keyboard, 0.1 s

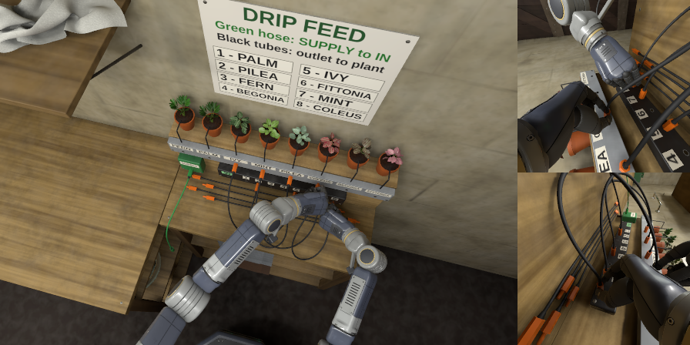R 248 1139 332, 20 57 79, -97 0 24, 1, tips 15 35 124, 17 58 125, 7 45 63, -10 42 56, -22 41 51. L 182 1030 356, 25 58 78, -95 0 31, 0, tips 16 -36 124, 16 -59 125, 7 -45 63, -10 -43 56, -22 -42 51. Base. Camera 1985, 1 93 38, 100 -1 0

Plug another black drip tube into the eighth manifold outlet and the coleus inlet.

R> d1 r1 w1 x1 thumb 1 6 -5 index 1 -6 -5 L> w1 thumb 2 -6 -5 index 2 5 -5 ring 0 -1 0
